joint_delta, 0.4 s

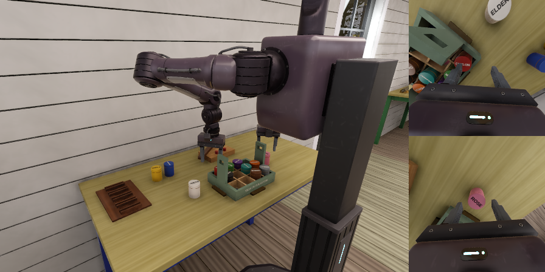R joints 92 55 -125 125 -62 -17 21, 322 -216 89, 0 0 -100, -70 -71 0, 68. L joints 91 33 -117 116 -66 -10 117, 360 112 106, 0 0 -100, 81 58 0, 68. Torso joints 829. Base. Camera -340 669 575, 75 -55 -37, -60 -80 0

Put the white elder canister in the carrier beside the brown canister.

R498499499498502499499500 L544692426593526466231501 T501 B500500500
